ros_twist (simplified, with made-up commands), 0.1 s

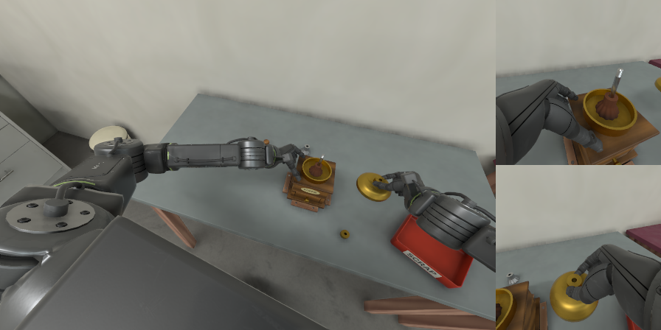R 520 -163 167, 33 56 -76, 86 -50 0, 10, tips 13 24 104, 13 54 105, 6 38 53, -9 35 48, -18 34 44. L 517 46 110, 9 -67 -74, -99 -12 -1, 52, tips 16 5 105, 14 -84 106, 5 -37 60, -8 -34 54, -18 -33 49. Base. Camera 117 31 626, 53 25 -81, 43 -90 0

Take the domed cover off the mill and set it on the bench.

right_twist: {linear: {x: -0.004, y: -0.047, z: -0.239}, angular: {x: -0.02, y: -0.02, z: -0.26}}
right_gripper: {position: 0.000}
right_thumb: {thumb_x: 0.000, thumb_y: 0.000, thumb_z: 0.000}
right_index: {index_x: 0.000, index_y: 0.000, index_z: 0.000}
right_middle: {middle_x: 0.000, middle_y: 0.000, middle_z: 0.000}
right_ring: {ring_x: 0.000, ring_y: 0.000, ring_z: 0.000}
right_little: {little_x: 0.000, little_y: 0.000, little_z: 0.000}
left_twist: {linear: {x: 0.000, y: 0.000, z: 0.000}, angular: {x: 0.00, y: 0.00, z: 0.00}}
left_gripper: {position: 0.032}
left_thumb: {thumb_x: 0.000, thumb_y: 0.000, thumb_z: 0.000}
left_index: {index_x: 0.000, index_y: 0.000, index_z: 0.000}
left_middle: {middle_x: 0.000, middle_y: -0.001, middle_z: -0.016}
left_ring: {ring_x: 0.000, ring_y: 0.000, ring_z: 0.000}
left_little: {little_x: 0.001, little_y: -0.010, little_z: -0.014}
cmd_vel: {linear: {x: 0.000, y: 0.000}, angular: {z: 0.00}}
